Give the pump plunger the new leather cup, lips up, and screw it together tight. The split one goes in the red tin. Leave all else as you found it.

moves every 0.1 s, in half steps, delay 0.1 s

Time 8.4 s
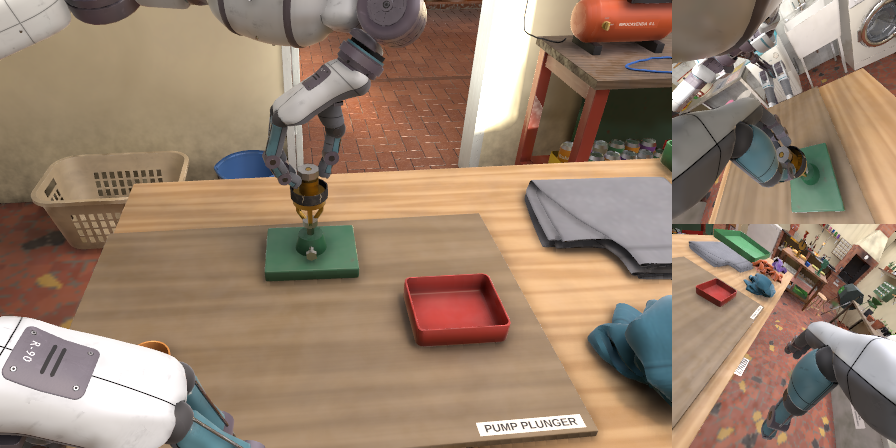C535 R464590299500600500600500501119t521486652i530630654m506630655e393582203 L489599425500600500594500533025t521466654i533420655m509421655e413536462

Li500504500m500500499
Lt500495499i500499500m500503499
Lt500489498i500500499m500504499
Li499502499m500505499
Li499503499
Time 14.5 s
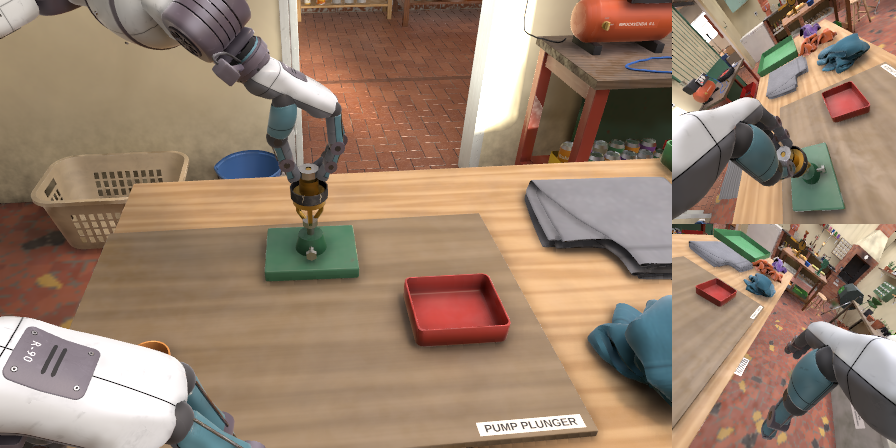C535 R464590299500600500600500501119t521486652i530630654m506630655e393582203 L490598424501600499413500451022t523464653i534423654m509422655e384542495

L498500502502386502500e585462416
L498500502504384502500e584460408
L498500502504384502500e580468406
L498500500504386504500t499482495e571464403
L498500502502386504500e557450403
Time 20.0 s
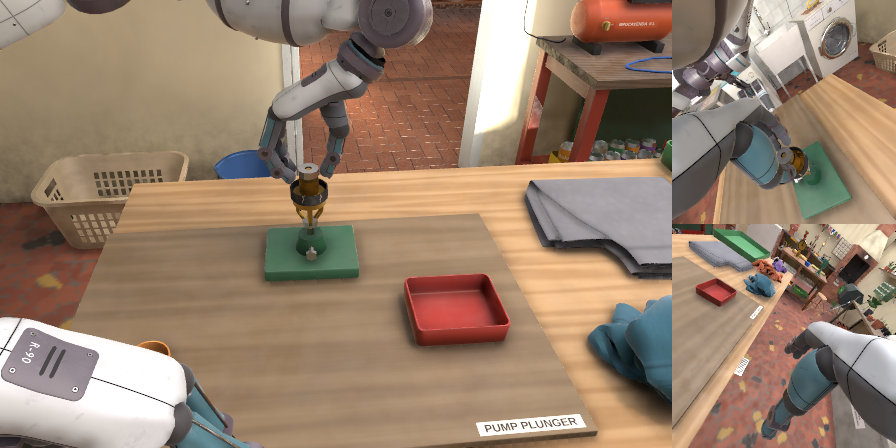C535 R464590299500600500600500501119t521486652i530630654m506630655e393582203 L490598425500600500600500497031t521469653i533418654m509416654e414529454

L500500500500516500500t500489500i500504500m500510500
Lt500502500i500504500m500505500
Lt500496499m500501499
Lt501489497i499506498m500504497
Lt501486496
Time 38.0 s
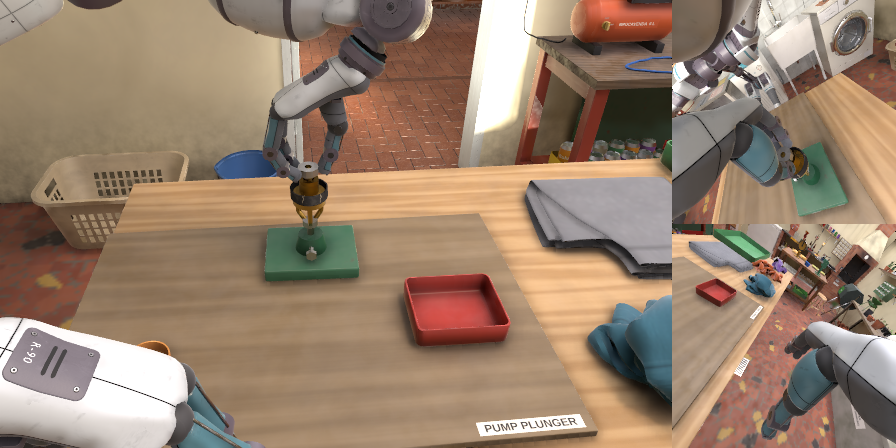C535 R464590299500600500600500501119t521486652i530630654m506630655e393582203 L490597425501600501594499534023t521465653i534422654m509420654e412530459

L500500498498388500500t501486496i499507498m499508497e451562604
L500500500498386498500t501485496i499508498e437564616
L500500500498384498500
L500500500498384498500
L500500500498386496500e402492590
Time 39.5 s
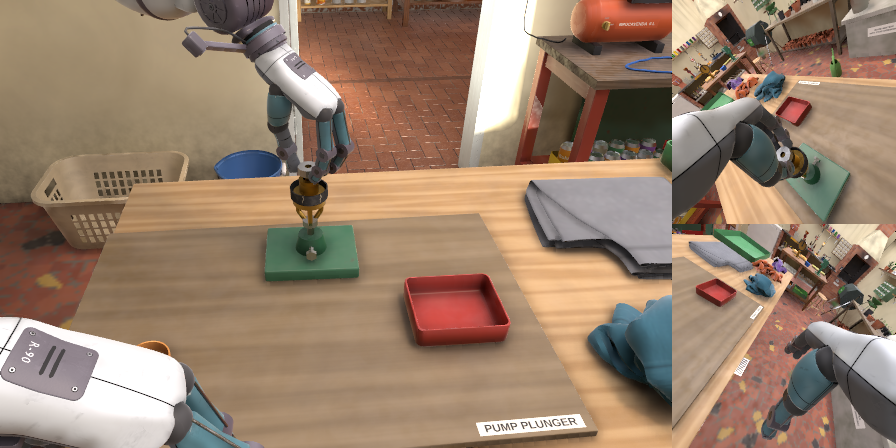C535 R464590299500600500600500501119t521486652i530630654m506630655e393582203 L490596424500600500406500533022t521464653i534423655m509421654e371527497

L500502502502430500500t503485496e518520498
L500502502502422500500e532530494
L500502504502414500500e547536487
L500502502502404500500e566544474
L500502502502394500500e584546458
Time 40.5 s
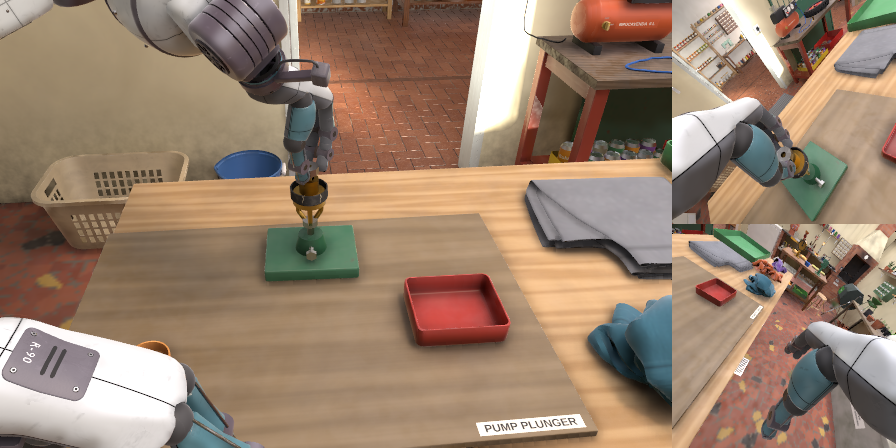C535 R464590299500600500600500501119t521486652i530630654m506630655e393582203 L490596424501600499479499402022t523465653i535423655m509422654e401534477

L500502502502384504500e557454401
L500498502502384502500e546452406
L498498502502384502500t500484496i498507498m500505498e538456411
L500500502500400500500t500491498i499504499m500503499e526462429
L500500500500430500500t500499500i500501500m500501500e514462442
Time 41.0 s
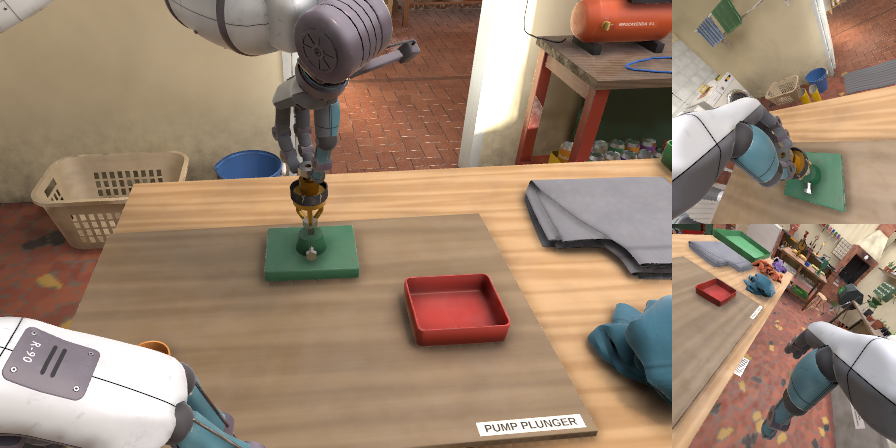C535 R464590299500600500600500501119t521486652i530630654m506630655e393582203 L490597425500600500569500428022t521465653i534423654m509422654e411524456

L498498500500462500500t501501500i500499500m500500499e503458453
Lm500500499
Lt501500500i500499500m500499500
L500502502t501500500i500499500m500498501
Lt501504500i500495500m500495501
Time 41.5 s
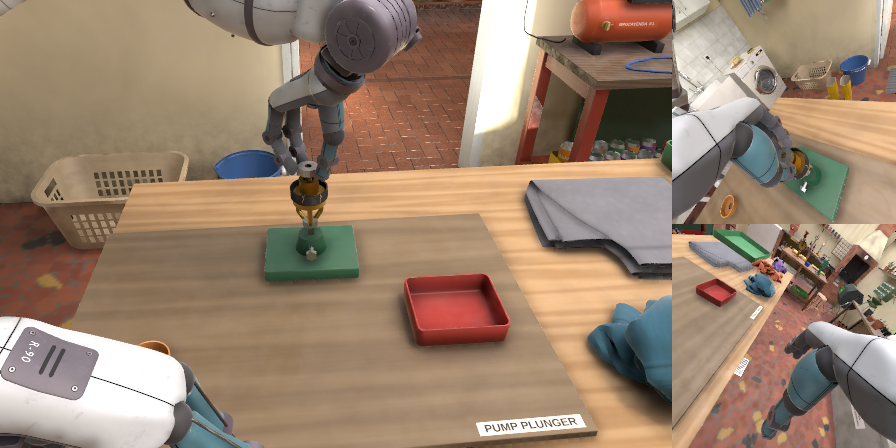C535 R464590299500600500600500501119t521486652i530630654m506630655e393582203 L490596425500600501580500440026t522468653i534422655m509420654e412518450

Lt500505500i500492500m500494501
Lm500495500
Lt499501500i499496500
L500500500500520500500t499498500
L502500500500562500500e481476510
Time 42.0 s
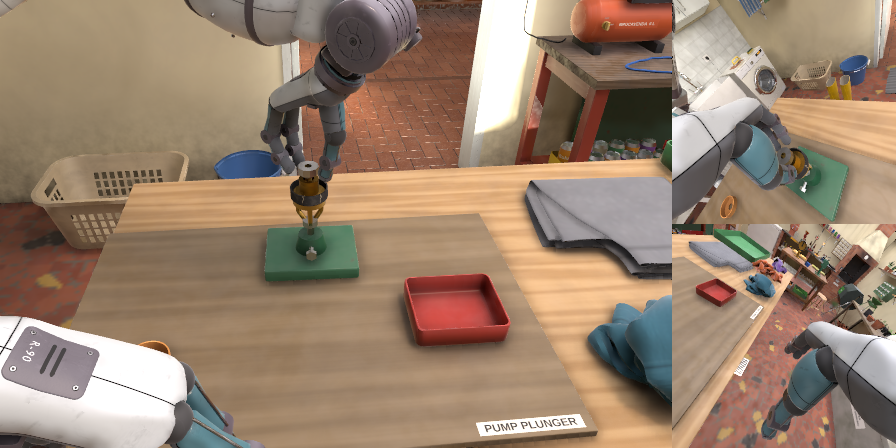C535 R464590299500600500600500501119t521486652i530630654m506630655e393582203 L490597425500600501578500437038t522472653i534414655m509414654e411518450

L500498500498598502500e468480538
L498496498500614502500e460500569
L498500500500616500500e455530598
L500502502498616498500e448546611
L502502502498616498500e441560617
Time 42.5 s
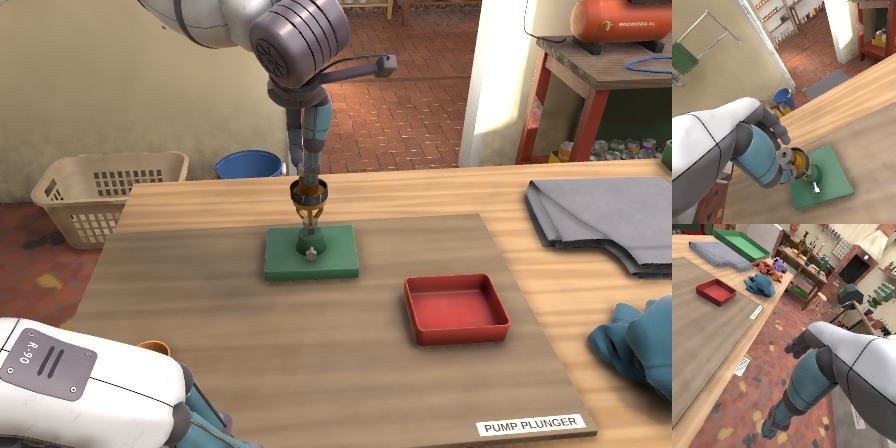C535 R464590299500600500600500501119t521486652i530630654m506630655e393582203 L490597425499600501496500400036t522470653i533413655m509414654e402521467

L500500500498616498500e437576618
L498502498498616498500e433594616
L498500500498616498500
L500500502498614498500
L500498502496608498500
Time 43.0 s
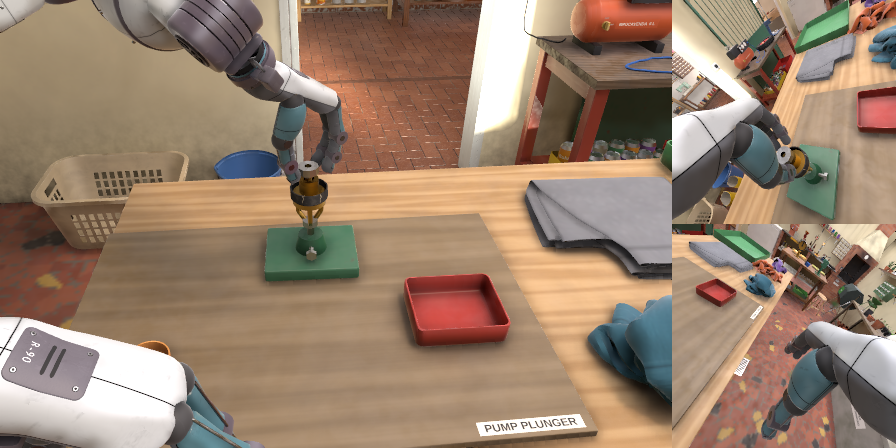C535 R464590299500600500600500501119t521486652i530630654m506630655e393582203 L490596425499600502414500449036t521470653i533413655m509414654e385538493

L498500500496602500500
L500500500496594500500e449538544
L500502500496588498500
L502500502496584498500
L500500502496582500500e487526514
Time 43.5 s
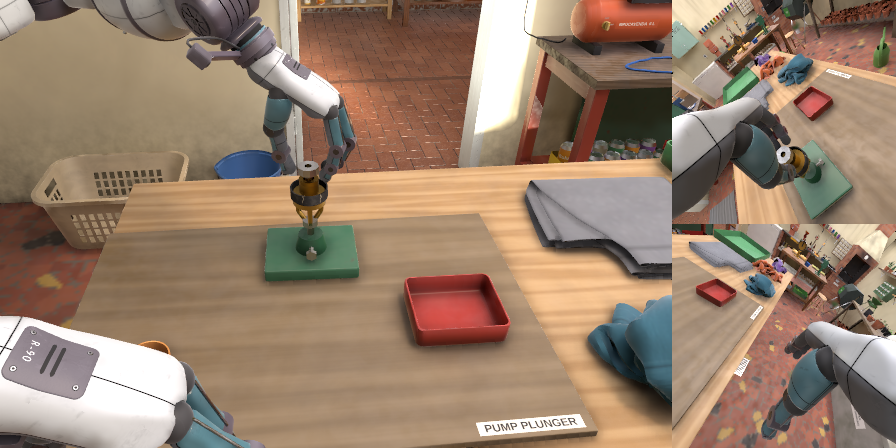C535 R464590299500600500600500501119t521486652i530630654m506630655e393582203 L490596425500600502404499527036t521470653i533413655m509414654e375548503

L502498500496580500500
L502498500496580500500
L502500500498582500500e531524486
L502500500498584502500
L502500500498588502500
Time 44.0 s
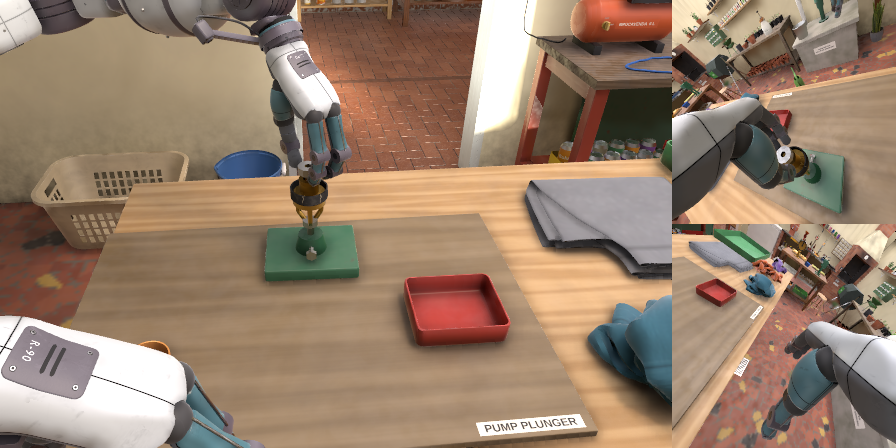C535 R464590299500600500600500501119t521486652i530630654m506630655e393582203 L490596425501600501444499583036t521470653i533413655m509414654e380553501

L500502500498594502500e567516454
L502500500498600502500
L502498498500608502500e592504425
L502500498500614504500e598498410
L502500498502616504500e594486403
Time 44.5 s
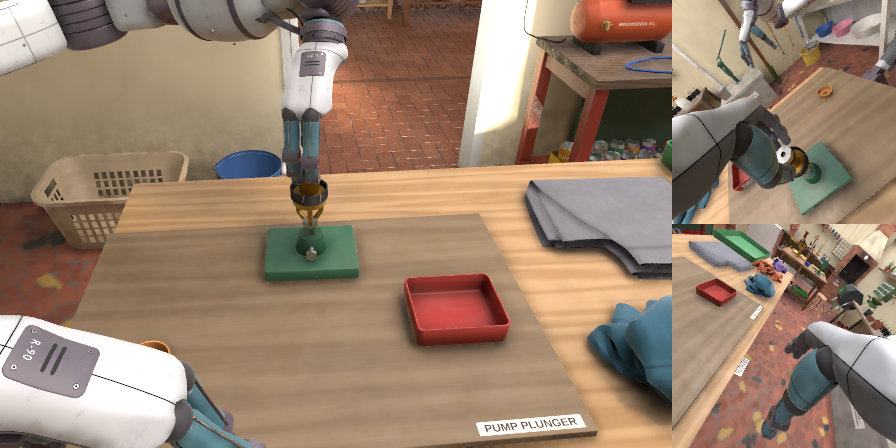C535 R464590299500600500600500501119t521486652i530630654m506630655e393582203 L490596425501600500529500596036t521470653i533413655m509414654e399556486

L502500498502608504500
L502498498502588504500e562488423
L500498498502568504500e542480441
Re500500502 L500498498502558502500e526446449
L500500498502558502500e518414444
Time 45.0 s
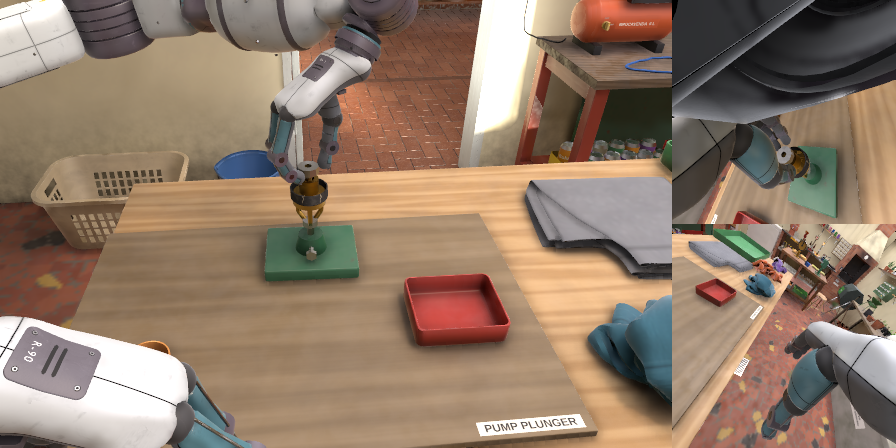C535 R464590299500600500600500501119t521486652i530630654m506630655e393582203 L490597424500600499586500552036t521470653i533413655m509414654e412551469

L500498500502560500500e515390436
L500498500502564500500e508392431
L500496502502564500500t500499500i500501500e506408433
L498498502502556502500t500496500i500504500m500504500e504438447
L500500500502542502500t500492500i500508500m500507500e502464466
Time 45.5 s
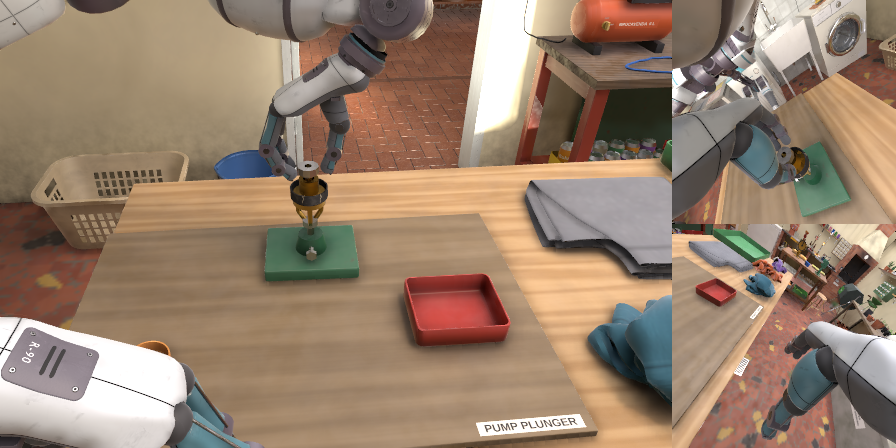C535 R464590299500600500600500501119t521486652i530630654m506630655e393582203 L490596425500600500600500501034t522469653i533415655m509415654e414528454

L500502500502524500500t500490500i500510500m500510500
Lt500499500i500501500m500499500
L498502500500502500500t500496498i500499499m500499499
Lt500490496i499501498m500501498
Lt501484495i499505498m500506498
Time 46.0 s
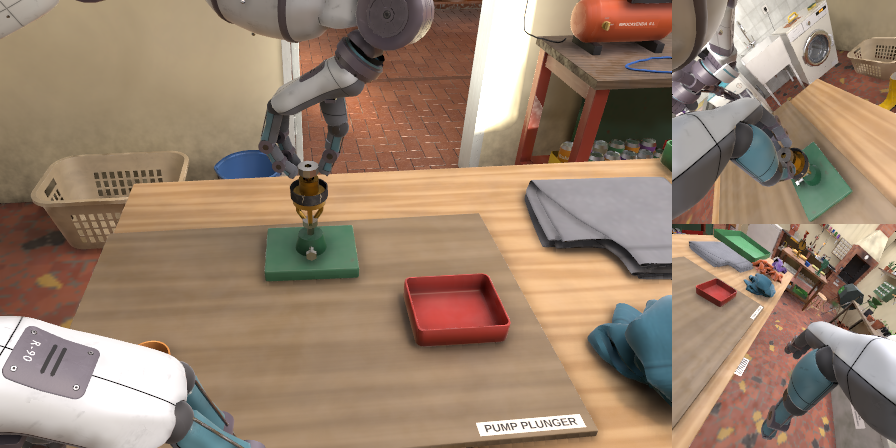C535 R464590299500600500600500501119t521486652i530630654m506630655e393582203 L490596425500600500599500490025t522466653i533421654m509419654e414526452

Lt501485496
L498498498500486500500t501485497i500505499
L500498498500448498500m500505498e498534532
L500500500500412498500
L500500502500392500500t500486496i499506498e474546571
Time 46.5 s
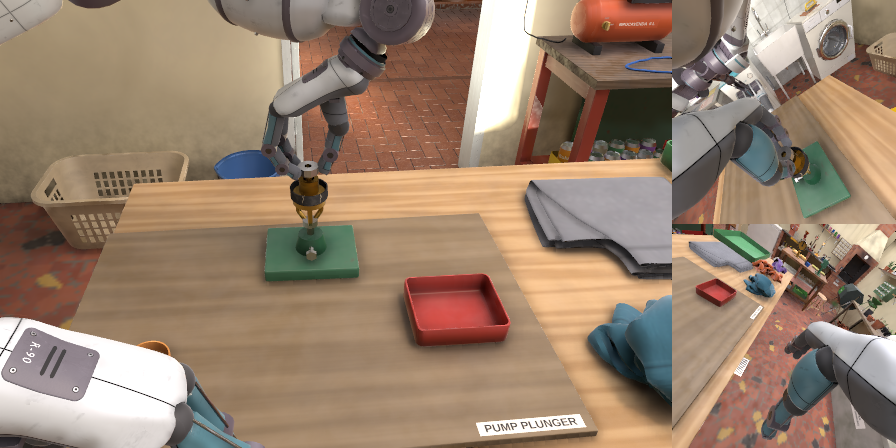C535 R464590299500600500600500501119t521486652i530630654m506630655e393582203 L490596425501600501598499521022t522463653i534421654m509420653e413531458

L498500500498388500500e460548589
L498500498498388500500e446558605
L498500498498388498500e432554610
L500500498498386498500
L500498498496386498500
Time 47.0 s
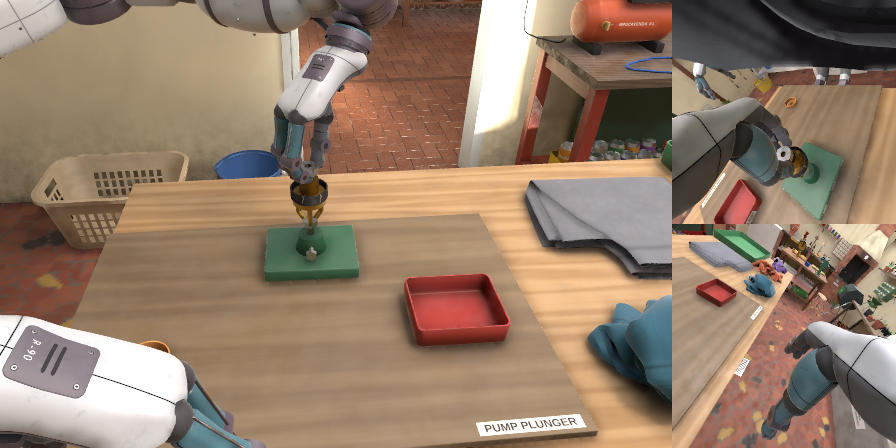C535 R464590299500600500600500501119t521486652i530630654m506630655e393582203 L490596425500600502538498592022t522464653i534421653m509420653e400542481

L500500498496388498500
L500500498498390496500e404486575
L500500498498398496500
L500500498498406496500e422466543
L502502500498416496500
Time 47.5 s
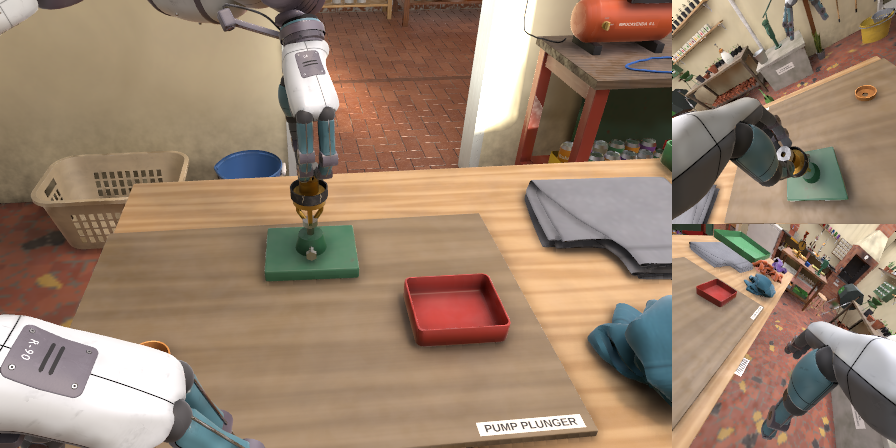C535 R464590299500600500600500501119t521486652i530630654m506630655e393582203 L490596425499600501450499587022t521464653i534422653m509420653e379538497

L502500500500426498500
L502502500500432498500e469476510
L502502500500432498500t502486496i499505499e479496510
L502502500500432498500e489514511
L502502500500430498500e503526508
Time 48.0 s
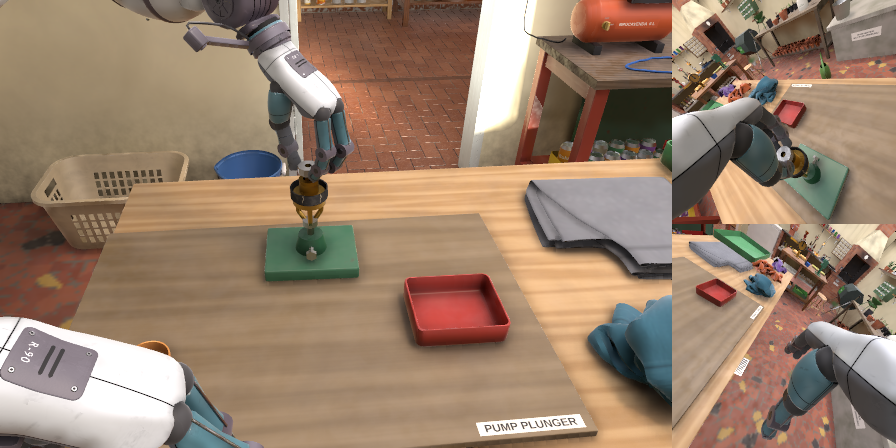C535 R464590299500600500600500501119t521486652i530630654m506630655e393582203 L490596425500600500409500542022t521464653i534421654m509420653e372534500

L504502500502428500500e514528502
L504502502502420500500e530534495
L504500502502414500500e547540485
L502500502502422500500e550538480
L502498502502436500500
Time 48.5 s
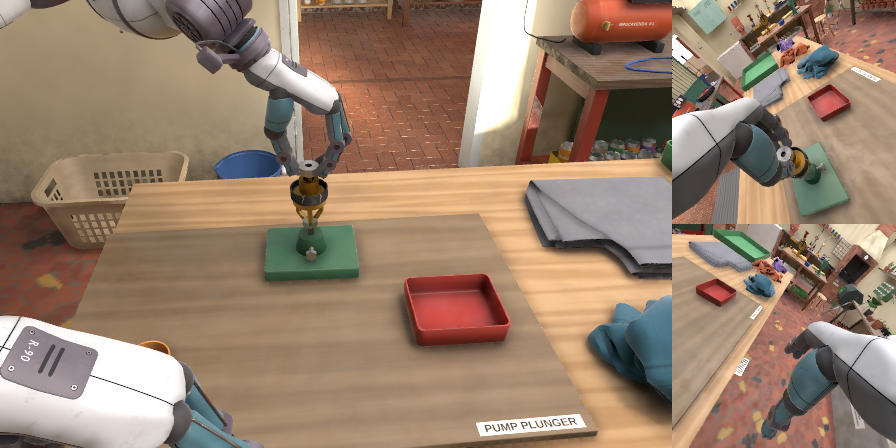C535 R464590299500600500600500501119t521486652i530630654m506630655e393582203 L490596424500600499403500477023t522464653i534421654m509421653e379542499

L502498502504446500500
L502496502504450502500
L502498502502462502500
hold
hold
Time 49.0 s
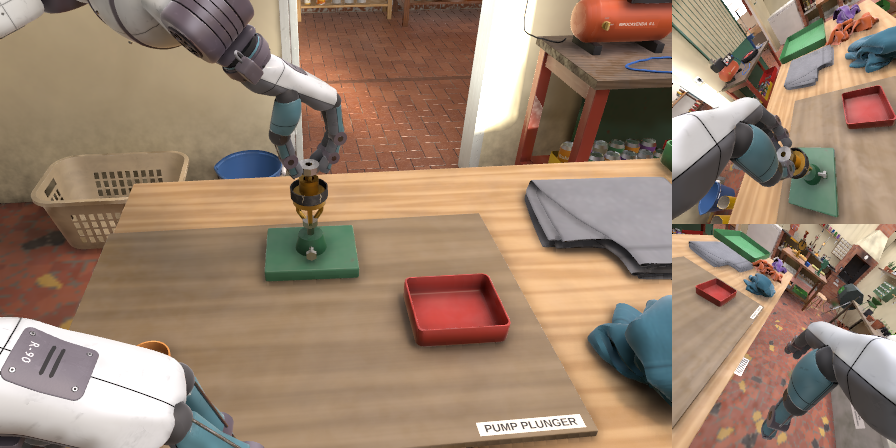C535 R464590299500600500600500501119t521486652i530630654m506630655e393582203 L490595424501600499417500444022t522464653i534421654m509421653e386541493

hold
hold
L502484502
L500470500
L491462489
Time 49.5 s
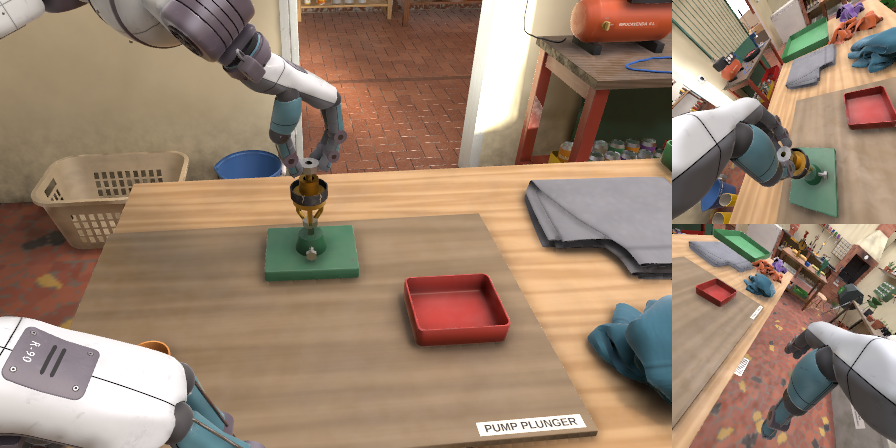C535 R464590299500600500600500501119t521486652i530630654m506630655e393582203 L490593424501600500417500444022t522463652i534421654m509420653e386540493

L475474475e503480490
L456498451e505484489
L442524432e513492486
L435550425e520502484
L437566427
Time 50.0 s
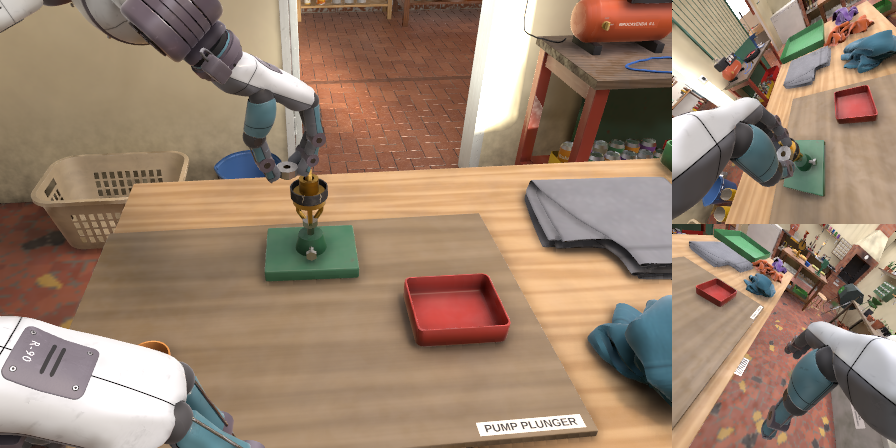C535 R464589299500600500600500501119t521486652i530630654m506630655e393582203 L479594411501600500417501444022t522463652i534421654m509420653e388537490

L444582434
L451590441
L458598450e534526478
L465604460e534532478
L475604471e530536482
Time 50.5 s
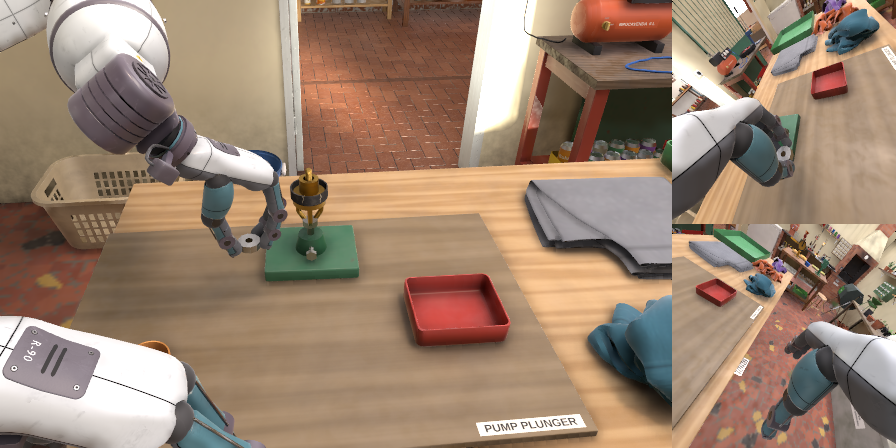C535 R464590299500600500600500501119t521486652i530630654m506630655e393582203 L467617397500600500417500444022t522463652i534421654m509420653e396544486

L484598482e526540485
L493576493
L498552496t502487497i498507498m500505499
L498532498
L498524500t501490498i499505499m500504499
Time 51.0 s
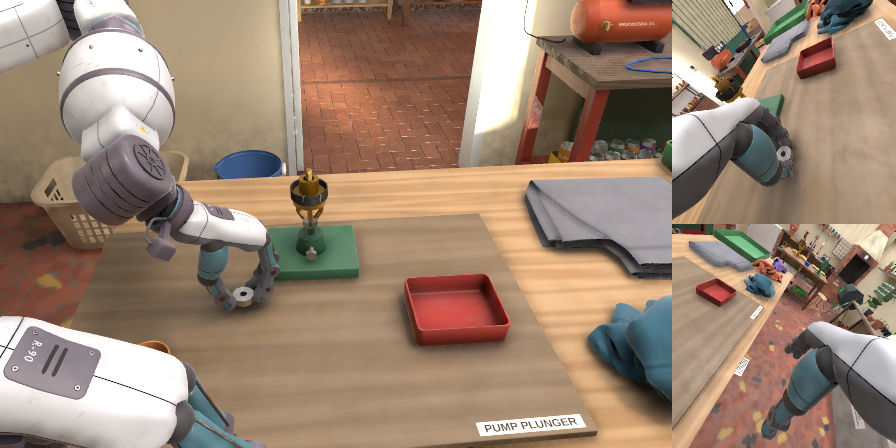C535 R464590299500600500600500501119t521486652i530630654m506630655e393582203 L465635395500600500417500444022t523463653i533421654m509420654e400552483

L498514500t500497499i500502499m500501499
L500506502t499500500i501500500m500500499
Lt500501500i500499500m500499500
Li500499500m500499500
Lt500501500i500499500m500499500
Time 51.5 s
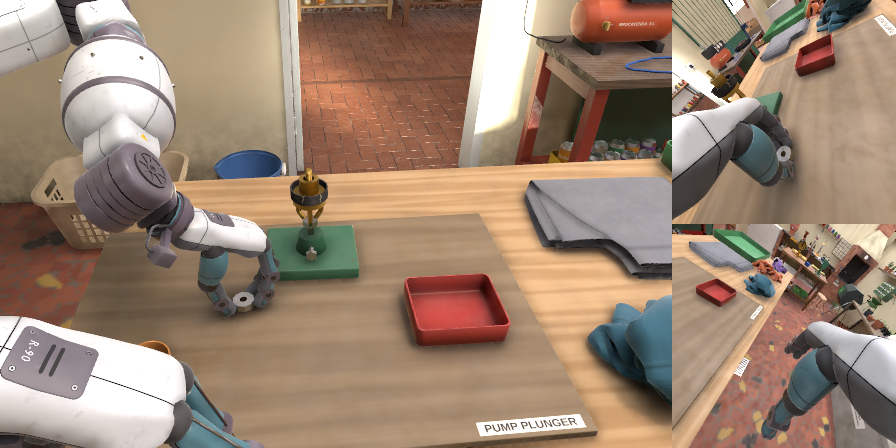C535 R464590299500600500600500501119t521486652i530630654m506630655e393582203 L465636395500600500417500444025t523464653i534419654m509419653e400553484

L500504500t500504500i500497500m500497500
Li500497500m500497500
Lt499505500i500497500m500497500
Lm500499500
Lt500504500i500498500m500501500
hold
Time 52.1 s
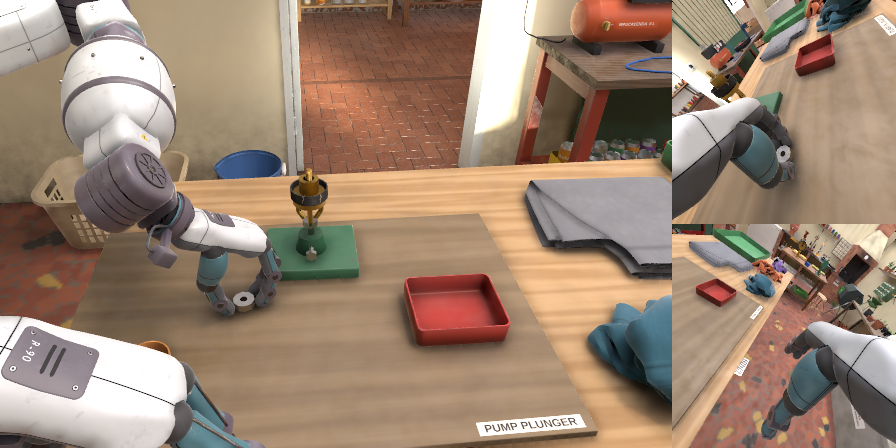C535 R464590299500600500600500501119t521486652i530630654m506630655e393582203 L465636395500600500417500444031t522468652i534416654m509416653e400553484

Lt500503501
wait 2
L500478500t499506501i500497501m500497501e496482500
L500448502t499507501e492470499
L507412505t499504501m500497501e483458506
L512394513502500500500t499500500m500498500e477456511
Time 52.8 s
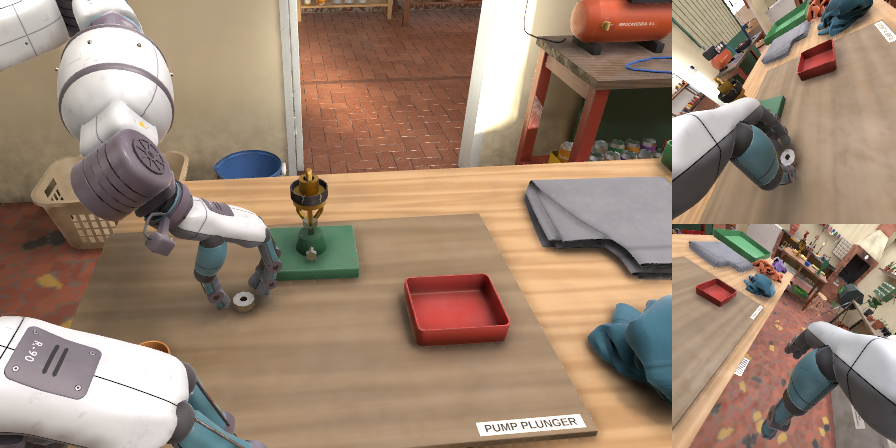C535 R464590299500600500600500501119t521486652i530630654m506630655e393582203 L465627395500600500417500444040t521474653i534413655m509414654e399548484

L521386524t500498500e471454513
L530388535e469456514
L540398548e466464518
L549406557e468472518
L556418566e470484520
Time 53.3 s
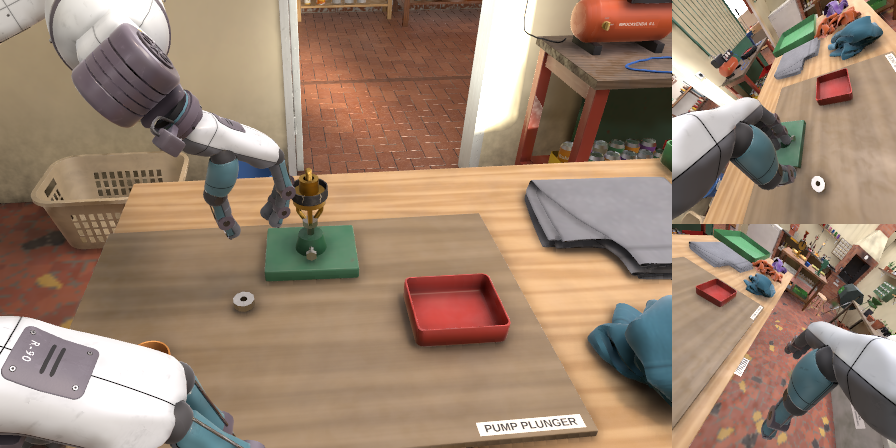C535 R464590299500600500600500501119t521486652i530630654m506630655e393582203 L473601405500600501417500444039t521472653i534413655m509412654e391538488

L563430573e476492517
L567454579e480500516
L565472577e485506514
L549500557e493510509
L530518535e497510506
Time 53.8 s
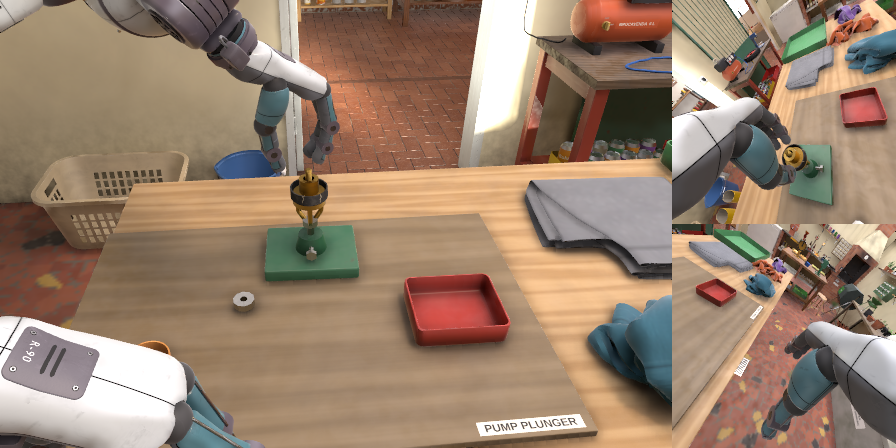C535 R464590299500600500600500501119t521486652i530630654m506630655e393582203 L488590423499600500417500444039t521472653i534413655m509412654e386538492

L514520515
L505508506
L500502500
hold
hold
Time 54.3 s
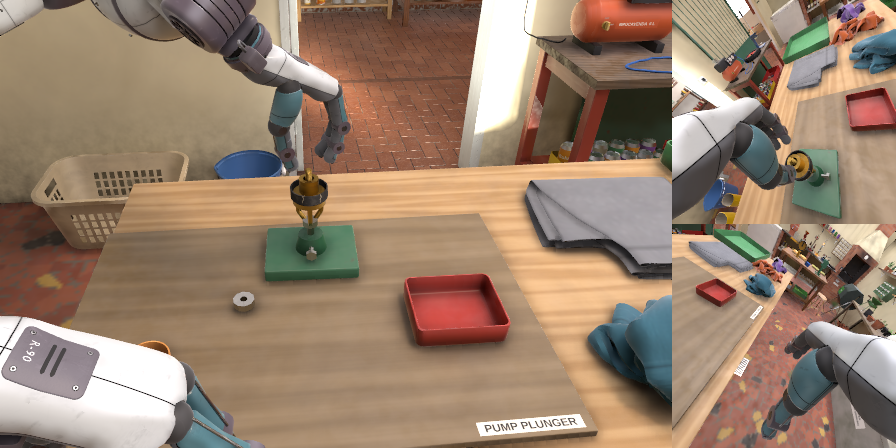C535 R464590299500600500600500501119t521486652i530630654m506630655e393582203 L490592425500600501417500444039t521472653i534413655m509412654e386539492

L500524500t500499500i500501500m500501500
L502544500498500500500
L502550500
L502534500
L500518500
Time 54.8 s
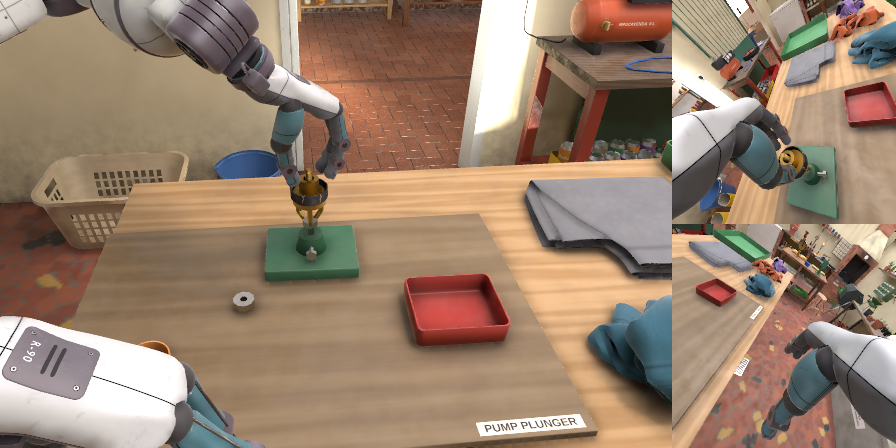C535 R464590299500600500600500501119t521486652i530630654m506630655e393582203 L491600425500600500417500444037t521471653i534414655m509413654e387543493

hold
hold
Lt500498500i500502500m500501500
L500500500t500495500i500505500m500505500
Lt500492500i500508500m500508500
Lt500497500i500510500m500510500
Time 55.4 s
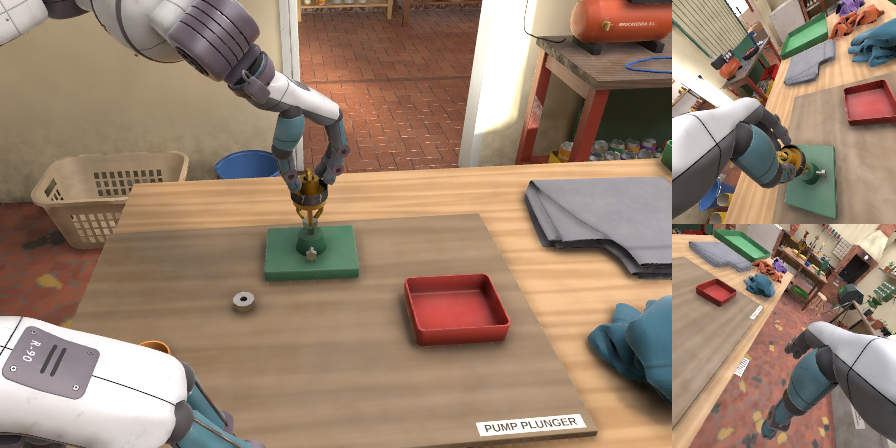C535 R464590299500600500600500501119t521486652i530630654m506630655e393582203 L490601425500600500417500444029t521468654i534418655m509418654e387543493

L500500500t500502500i500505500m500505500
Li500505500m500505500
Lt500495499i499501500m500500499
Lt501488498i499503499m500502499
Lt501483497i499505498m500504498
Lt501487497
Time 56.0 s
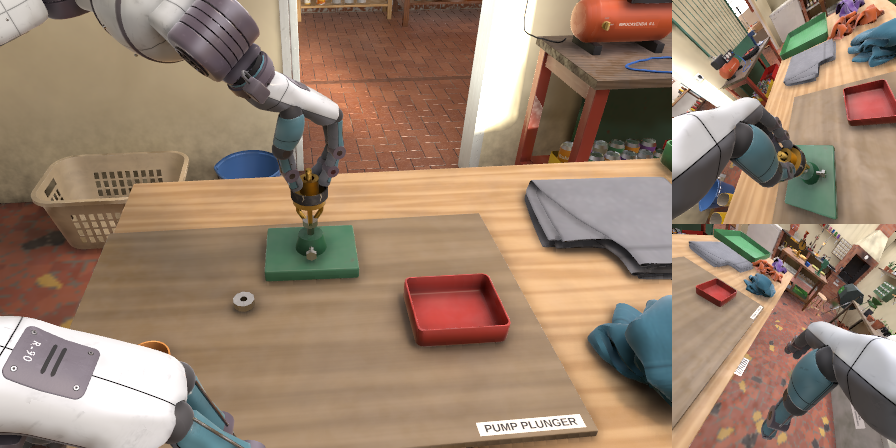C535 R464590299500600500600500501119t521486652i530630654m506630655e393582203 L490601425500600500417500444022t521466653i534424655m509423654e387543493

Lt501491497i499505498m500504498
Lt501491498
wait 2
L500478500e496484498
L500454500
L500436500t501489498
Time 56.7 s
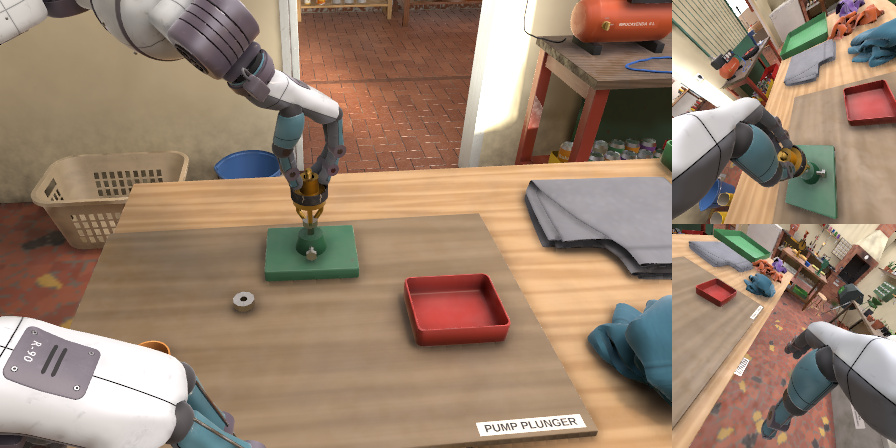C535 R464590299500600500600500501119t521486652i530630654m506630655e393582203 L490597425500600500417500444022t521466653i533424654m509423654e386541493

L500436498t501488497m499504499
L500448486t501487497i499506499
L498464468i499506498m500505498e518490482
L499488438t501487497i499507498m500506498e537506472
L498512412e552506458
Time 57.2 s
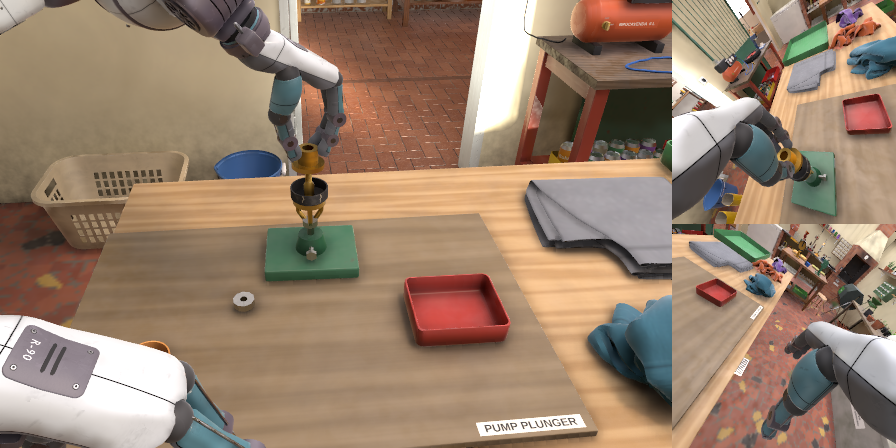C535 R464590299500600500600500501119t521486652i530630654m506630655e393582203 L490586419500600500417500444021t521465653i534424654m509423654e390538489

L499544401e557506451
L499562405e555510451
L499582420e550522458
L498592434e544528463
L498602450e537538472
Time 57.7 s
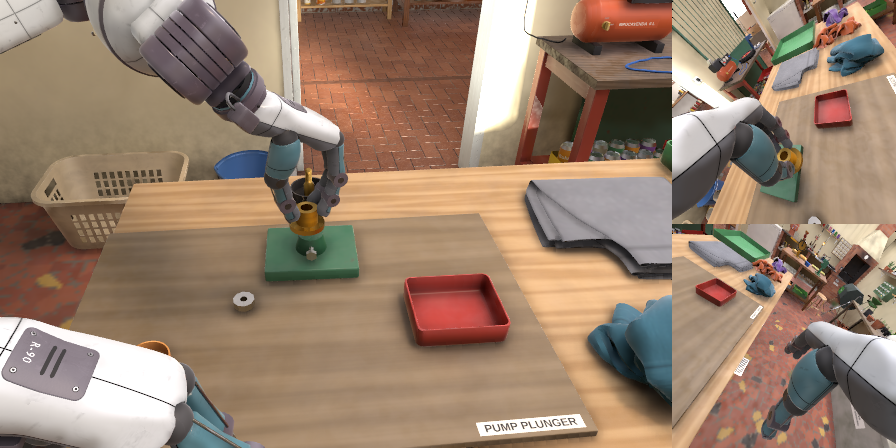C535 R464590299500600500600500501119t521486652i530630654m506630655e393582203 L490603397500600500417500444021t521465653i534424654m509423654e403542478

L498608462e532540476
L499606476e526546483
L500596486e519542490
L499572494e511536495
L498552498e507522495
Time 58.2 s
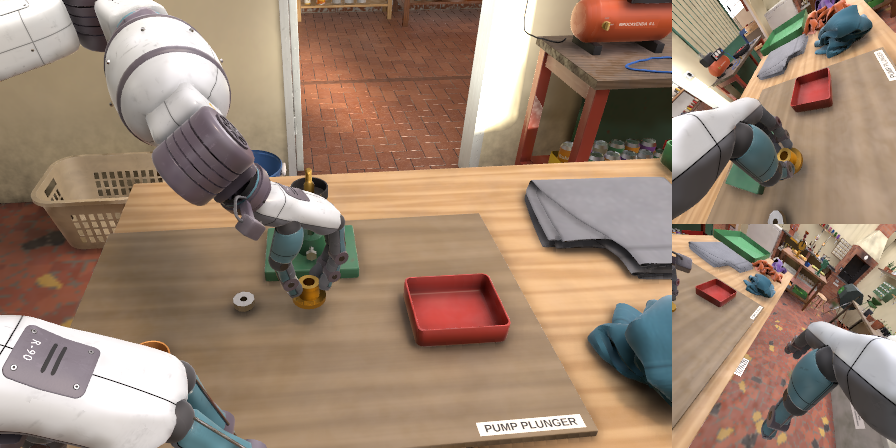C535 R464590299500600500600500501119t521486652i530630654m506630655e393582203 L490628391499600500417500444021t521465653i534424654m509423654e409553474

L500530500500498498500e502514502
L500522500t501490497i499505498m500505498e502508500
L498516500t500497499i500502499m500502499e502510500
Lt500501500i500499500m500499500
hold
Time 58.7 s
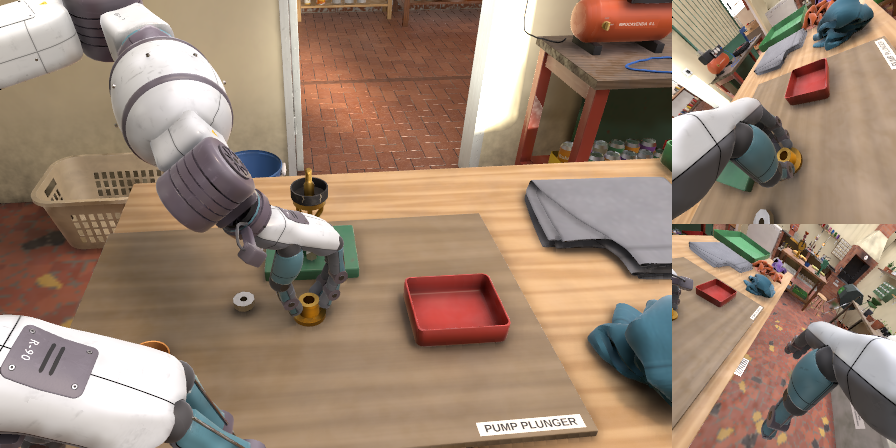C535 R464590299500600500600500501119t521486652i530630654m506630655e393582203 L490633391501600500418500443023t521466653i534424654m509423654e410555473

Lt500501500i500499500m500498500
Lt500501500i500499500
Lt500503500i500497500m500496500
Lt500507500i499490500m500492500
Lt500505500i500492500
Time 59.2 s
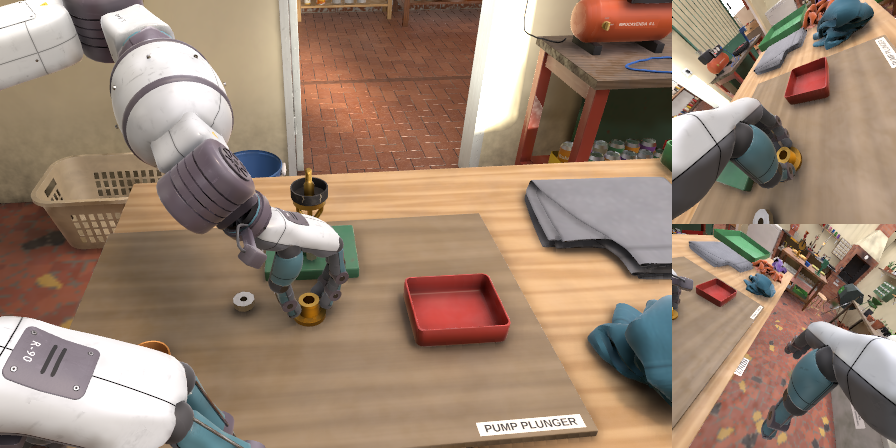C535 R464590299500600500600500501119t521486652i530630654m506630655e393582203 L490633391500600500418500443031t521470653i534419654m509418654e410555473

Lt501502500i500495500m500496501
Lt501498500
hold
Lt500499500
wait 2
L500478500t500503500i500496500m500496500
L500452502t500507500i500493500m500493500
